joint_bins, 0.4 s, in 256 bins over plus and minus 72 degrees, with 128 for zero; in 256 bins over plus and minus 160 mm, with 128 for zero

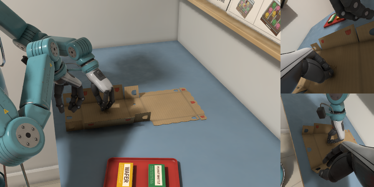R joints 34 30 -56 135 28 -99 41, 329 -83 891, -18 -10 -98, 85 49 -20, 20, tips 15 29 124, 21 64 126, 4 64 125. L joints 39 20 -56 97 34 -62 6, 459 15 815, 0 0 -100, -65 76 0, 0, tips 13 -44 123, 21 -48 124, 4 -48 124. Torso joints 326. Base. Camera 291 -1071 1475, 24 84 -48, 96 -27 0

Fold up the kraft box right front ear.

130 144 131 125 155 160 84 54 128 128 128 128 128 128 128 128 128 128 128 128 128 128 128 128 1 128 128 128 128 128 128 128 128 128 128 128 128 128
